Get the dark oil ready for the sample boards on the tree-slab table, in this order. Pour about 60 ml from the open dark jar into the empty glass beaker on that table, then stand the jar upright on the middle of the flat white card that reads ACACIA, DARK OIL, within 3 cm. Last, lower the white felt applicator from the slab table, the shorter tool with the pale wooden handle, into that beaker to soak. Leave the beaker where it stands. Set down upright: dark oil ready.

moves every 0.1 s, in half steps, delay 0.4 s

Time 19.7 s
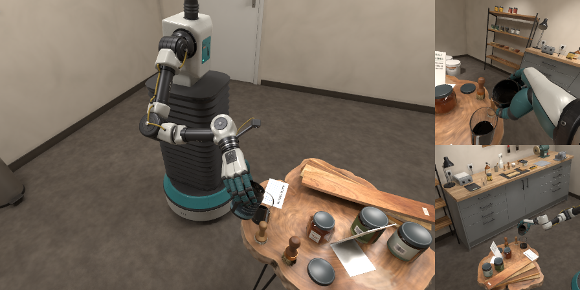C539 R518637364545580460482464408069t515506624i521589625m504591625r487589622l473586609e432632442

R570476581508500484500
R572494583508500484500
R564522576510500485500
R556550567508500484500
R544576554508500484500
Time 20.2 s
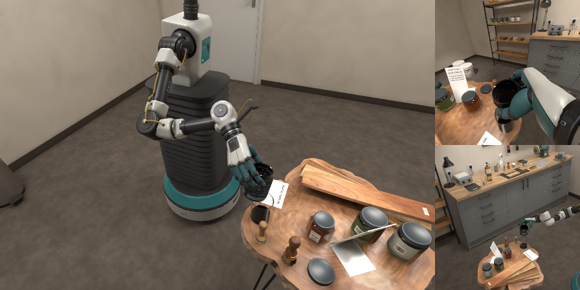C539 R527628374563572471476482405069t515506624i521589625m504591625r487589622l473586609e431628439

R534590544508500484500
R526588534509498486500
R523582529507498488500t502533495
R516568524506500489500
R512558517504500493500
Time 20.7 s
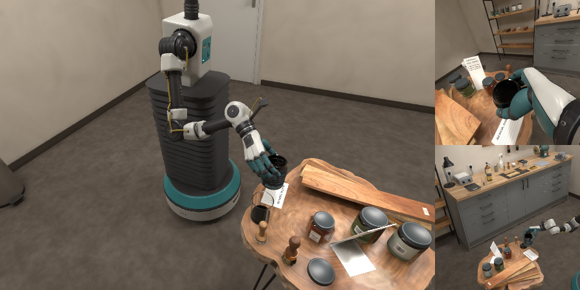C539 R541639390572565476474493404069t514506624i521589625m504591625r487589622l473586609e451648459

R505544512501500496500
R502532507
R499518504501500498500
R500508503
hold
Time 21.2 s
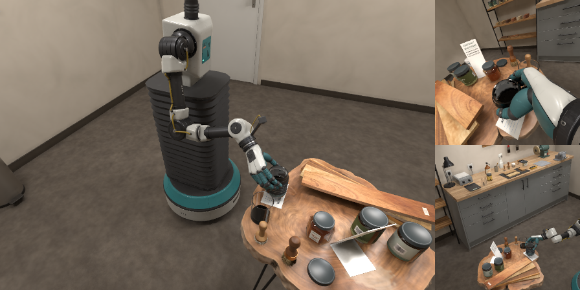C539 R546657396577560479474500403069t514506624i521589625m504591625r487589622l473586609e451654471

hold
hold
hold
hold
hold
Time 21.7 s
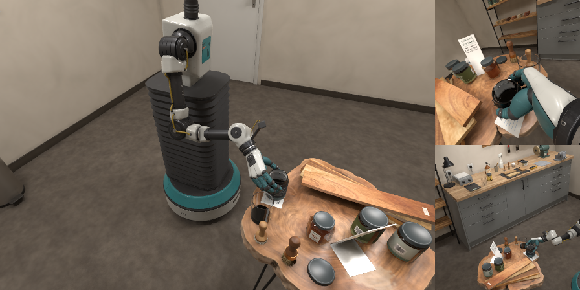C539 R547661396578560480474500403069t515506624i521589625m504591625r488589621l473586609e451655473

hold
hold
hold
hold
hold
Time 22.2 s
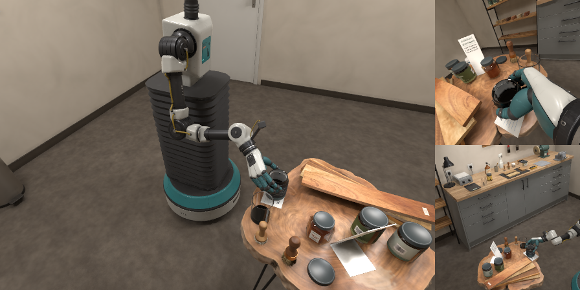C539 R547661396577560480474500403069t515506624i521589625m504591625r488589621l473586609e451655473

hold
hold
hold
hold
hold
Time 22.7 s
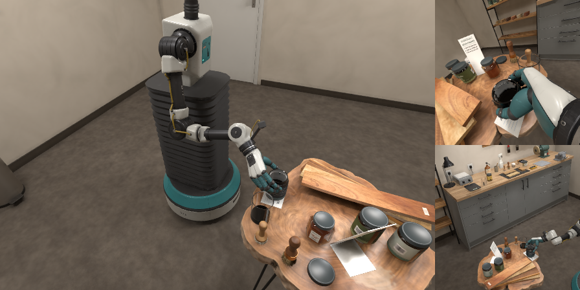C539 R547661396577560480474500403069t515506624i521589625m504591625r488589621l473586609e451655473

Rt502533495r500495500
hold
hold
hold
R499494502500500500500
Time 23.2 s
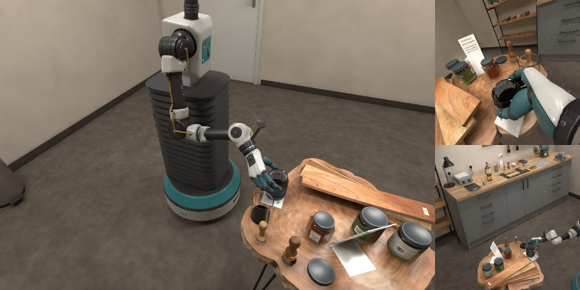C539 R547661396577560480474500403069t515506624i521589625m504591625r488589621l473586609e451655473

hold
hold
R500496503
R499494502500500500500
hold
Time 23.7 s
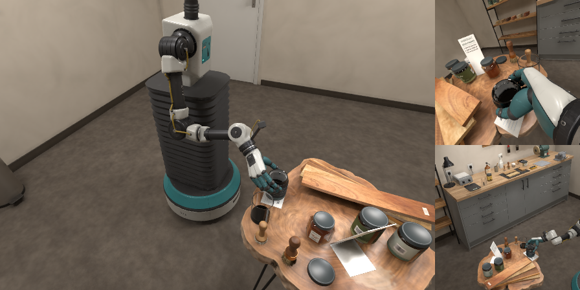C539 R547661396577560480474500403069t516506624i521589625m504591625r488589621l473586609e451655473

hold
hold
hold
hold
hold
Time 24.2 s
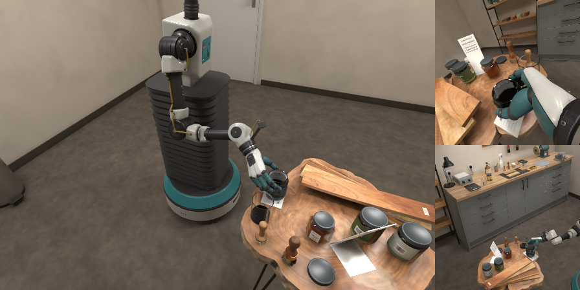C539 R546661396577561480475500403069t516506624i521589625m504591625r487589621l473586609e451655473

hold
Rt501528497i500485500m501491499r500496500
Rt500512500i500494500m500496500r500498500
Rt500499500i500501500m500501500r500501500l500501500
Rt500497500i500503500m500503500r500503500l500502500
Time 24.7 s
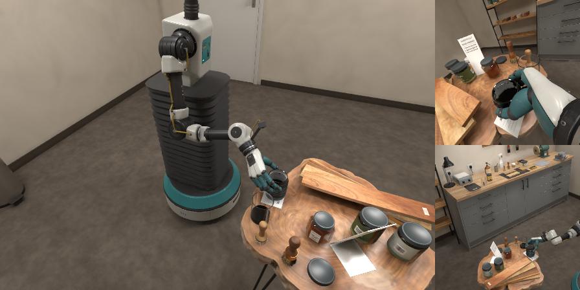C539 R546661396577560480474500403069t516506624i521589625m504591625r487589621l473586609e451655473

Rt500496500i500505500m500505500r500505500
Rt500489499i500507500m500510500r500510500l500509497
R499498502t500491500m500505500r500506500l500510496
Rt500495500m500501500
Rt500501501m500498500
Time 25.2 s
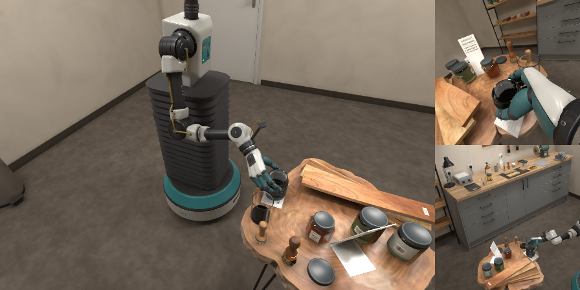C539 R547661396577560480475500403073t515503624i521591625m504593625r487590621l472588609e451655473

R493490505t500502500
R485480509500500497500
R477466509
R471454510500498500500
R471442510500496503500
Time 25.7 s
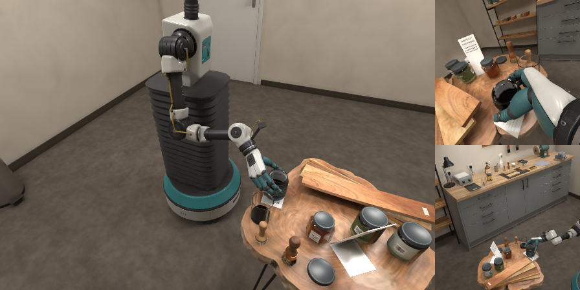C539 R546661396577560480475500403089t515495624i521598625m504599626r487598622l472598605e451655473

R471438510501494506500
R477440509499494504500
R481446508499494504500
R488458505500494503500
R492470504500496503500
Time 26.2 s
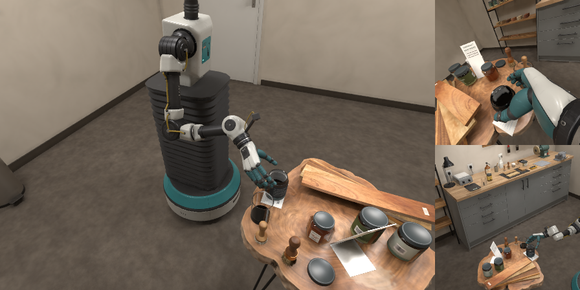C539 R541652398578560481476501403088t515496624i521598625m504598626r487598622l472599605e445653469

R495482503
hold
hold
hold
Rm500499500
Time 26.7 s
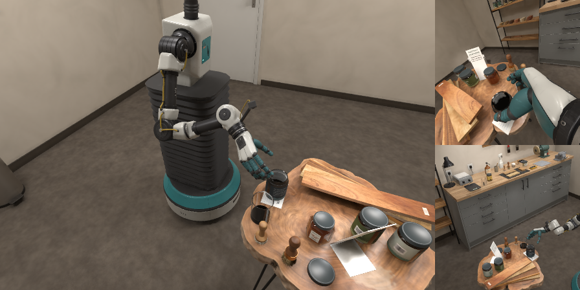C539 R537642399577562484480500402088t515496624i521598625m504598626r487598622l472599605e439648461

Rt500499500i499502500m500490499r500496500l500499500
Rt500496500i497504500m500467488r500475496l501485504
Rt500494500i496506499m501451466r501451477l505457498
Rt500494499i496505498m502462457r503451453l507443474
Rm502481464r503471452l504460455
